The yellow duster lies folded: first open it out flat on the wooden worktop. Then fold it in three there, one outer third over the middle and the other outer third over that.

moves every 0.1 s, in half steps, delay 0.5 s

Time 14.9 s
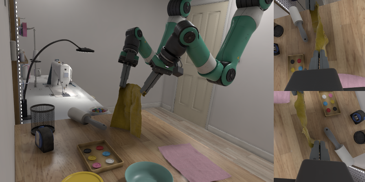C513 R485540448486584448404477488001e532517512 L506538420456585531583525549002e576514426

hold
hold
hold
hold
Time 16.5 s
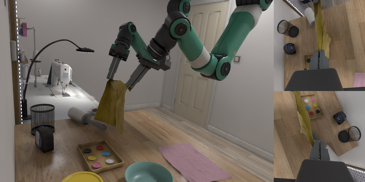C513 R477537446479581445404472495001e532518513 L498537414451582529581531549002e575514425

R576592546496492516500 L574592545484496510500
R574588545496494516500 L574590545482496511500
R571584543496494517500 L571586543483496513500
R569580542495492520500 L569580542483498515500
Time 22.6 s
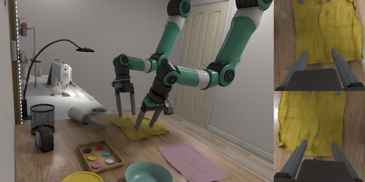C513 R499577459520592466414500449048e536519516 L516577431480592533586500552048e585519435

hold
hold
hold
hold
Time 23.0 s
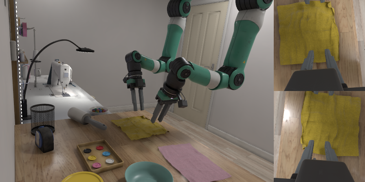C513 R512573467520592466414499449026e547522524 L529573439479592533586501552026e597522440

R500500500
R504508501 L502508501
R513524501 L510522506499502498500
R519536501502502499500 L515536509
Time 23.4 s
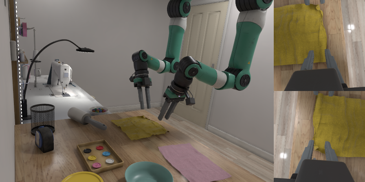C513 R518572470520592466414500448026e552522528 L535572442479592533586501552026e603522443

R521542503 L517542510
R517540502 L513540509500502500500
R513538503 L510538506
R509536502 L507534504
R504534501500502500500 L503532503
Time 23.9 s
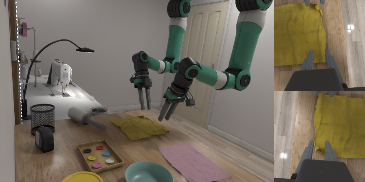C513 R520575470520592466414500448026e553522529 L536575443480592533586500551026e603522443

R502530499 L501530502
R500524500 L500524500
R498516499500500500494 L498518499500500500494
R495508497 L495510497
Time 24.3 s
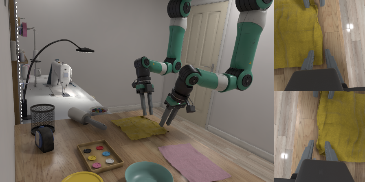C513 R522581470520592467414500449026e554522530 L538581444481592534587500550026e605522444

R495506497500500500491 L495504495500500500487
R493506498 L495504495
R495506497502500499494 L495504497501500498494
R491506496502500499494 L493504496499500498494
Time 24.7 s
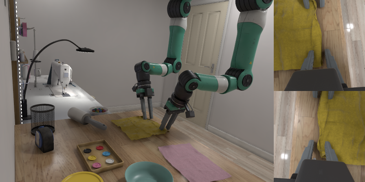C513 R522585470520592466413500450026e555522530 L538585445481592534587500550026e606522444

R493506496 L493506496
R491506496 L490506494500500500500
R493506496
hold
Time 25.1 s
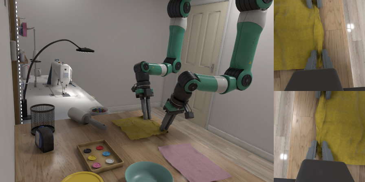C513 R521585470520592466413500450007e554522530 L536585444480592534587500550007e605522443

hold
hold
hold
hold
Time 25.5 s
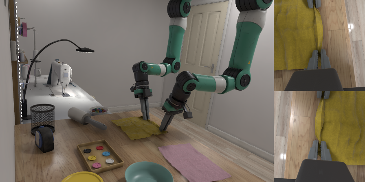C513 R520585469520592466414500450007e553522529 L535585443481592534587500550006e603522443

hold
hold
R500502500 L500502500
R500500500 L500500500
hold
L500500500500500500490
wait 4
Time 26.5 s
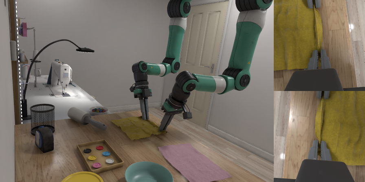C513 R519585469520592466414500450007e552522528 L535585443481592534587499550004e602522442

hold
R500498500
hold
hold
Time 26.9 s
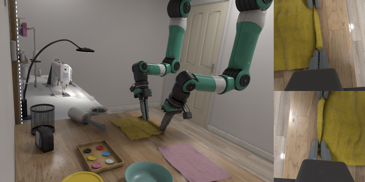C513 R519585469520592467414500450007e552522528 L535585443481592534587499550002e602522442

hold
R498492499 L497492497
R493484496 L493482496499500498500
R485470491504500493500 L483468490502500493500
R478462487507500488500 L478460487507500488500
R480466489507500488500 L480466489507500488500
hold
L498492499
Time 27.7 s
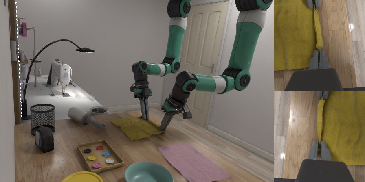C513 R519584469520592467414501450006e552522528 L535584443481592534587499550002e602522442

hold
hold
R486482493504500493500 L485482491504500493500
R473466484509500485500 L473466484509500485500
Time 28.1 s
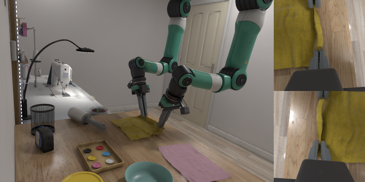C513 R516579467525592469414506450006e546522524 L532579441486592537586494550002e596522440

R457458476511500480500 L459458476511500480500
R452464473513500478500 L453466471513500478500
R450482474513500478500 L453484471512500476500
R447500470513500478500 L448500468512500476500
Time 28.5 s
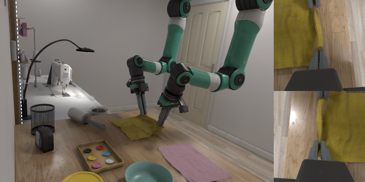C513 R516578467526592470414508450006e546522523 L532578441487592538586492550002e595521439

R449520470513500478500 L451518469513500478500
R452534473513500478500 L453532471513500478500
R461544479512500482500 L463544477510498483500
R469548485509502485500 L470550481505496488500
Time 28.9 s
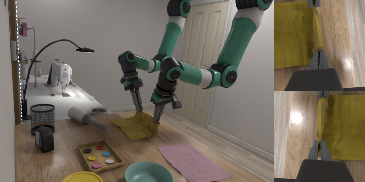C513 R509572463536590476415521451006e533518514 L525573437497590544585479549002e581518433

R481544490506504492500 L482544488502496493500
R491530496 L492530494
hold
R501506502502500499500 L502506499
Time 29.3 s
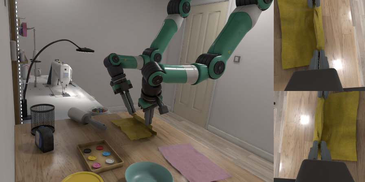C513 R501577458547586482419535453006e518509504 L517576432508586550581465547002e564508424

hold
hold
hold
hold
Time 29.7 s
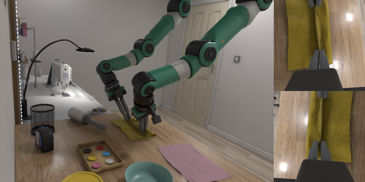C513 R498582457550585483420539455006e509501498 L514582430510585552579462548002e555500420

L500500500500502500510
R499500498498498501510 L500500500500502500514
R498500499 L498498499
R495498497499498502513 L498498499499502502504
R491496496499498504500 L493498496497502505500
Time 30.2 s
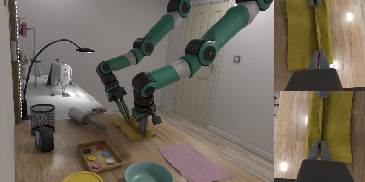C513 R499582457551585484420539455006e509500498 L514582430510585551579462548002e555500420

R486496493498500507500 L488496493496502507500
R480494489493500512500 L480494489492500510500
R475492484490500517504 L475492484491500515504
R473488484487500520500 L473488484489500520500
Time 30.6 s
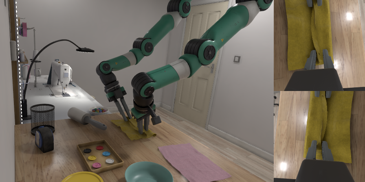C513 R498582457551585484420539454019e509500497 L514582430510585551580462547020e555499420

R473482482487500522500 L471484483488500524500
R468476481486500524500 L468476481486500526500
R468472479485500529500 L468472481484500527500
R465466476481500532500 L463464479483500529500
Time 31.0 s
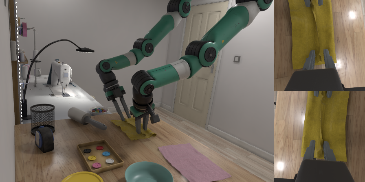C513 R495581455546587482418533453023e511502499 L512581429506587548582468548024e557502421

R465462478479500532503 L465462478483500529503
R475470484485500522500 L473470484488500524500
R485482491491500513500
hold
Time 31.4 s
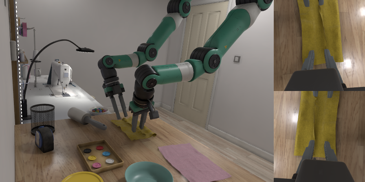C513 R490578452534591475415518451023e516507502 L507578426494591542585483549024e563507424

hold
hold
hold
hold
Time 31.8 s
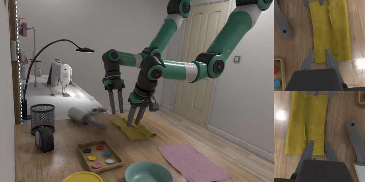C513 R486573450521592467414501450026e521511506 L502573423481592534587499550027e568511426

R496514501 L497514497
R492528500 L492528494
R488538501501498502500 L490536492498498501500
R488538501 L490538492
R490536503 L492536494
R492534502 L497534495
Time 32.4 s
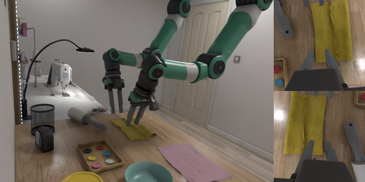C513 R486573449520592466414501450026e521511506 L502573423481592534587499550027e568511426

R494532502 L497532497
R498530501 L499530498
R500526500 L500526500
R500520500498500501493 L500520500500500500493
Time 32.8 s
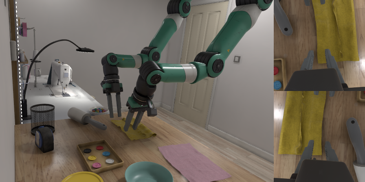C513 R484578450520592467414500449026e519510505 L500578422480592534586500551027e566509425

R502512501 L502512501
R505506503500500500487 L505506503500500500486
R507506504 L508504506
R510506506500500500493 L510504506500500500494
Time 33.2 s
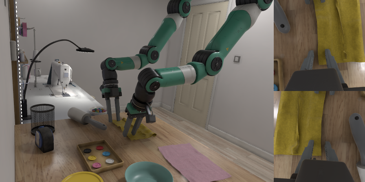C513 R483584450520592467414500449026e517509504 L500584421480592534586500551027e564508424

R512504507500500500493 L512504507
R512504507500500500495 L512504507500500500495
R515506509 L513504509
R512506507 L512504507
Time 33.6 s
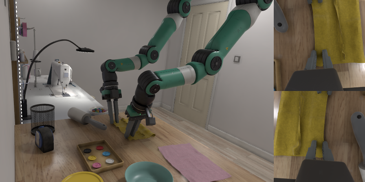C513 R484585450520592466414500449013e518509504 L500585422480592534586500551012e564508424

R510506506
hold
R507506504
hold
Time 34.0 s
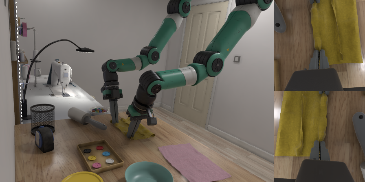C513 R485585451520592466414499449002e519510505 L501585422480592534586500551002e565509425

hold
R510494506 L507494504
R512480507501500502500 L512482507498500501500
R520464511493500512500 L518466512493500512500
R524452514486500524500 L522454515486500524500
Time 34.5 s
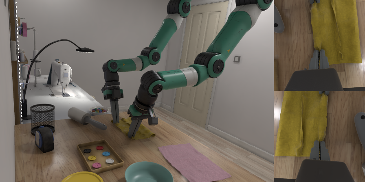C513 R485585451520592466414499449002e520511506 L502585423480592534586500551002e567510426

R534446520480500534500 L532448519480500534500
R541444524477500539500 L539446523477500539500
R544450526475500540500 L541452524476500541500
R547462529475500540500 L546462527476500541500
R549480531475500540500 L549480529476500541500
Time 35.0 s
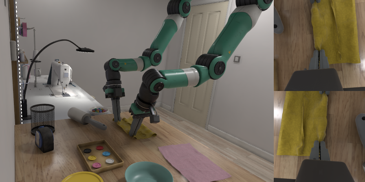C513 R487582452517592465414496449002e526515510 L503582424477592532586504551002e573514429

R552496532474500542500 L549496529478500541500
R551516530474500542500 L548514527478500541500
R547530529474500542500 L546528525476500541500
R540542525476500541500 L539540523476500541500
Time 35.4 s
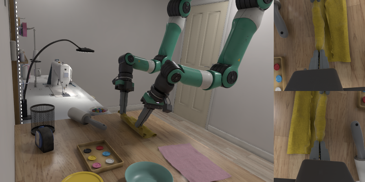C513 R492574455500590455417475451002e540520519 L509575426461589522584524549002e588520436

R533548522477500539500 L534546518475500540500
R521536515483500529500 L523534510483500529500
hold
R501506504 L504506499
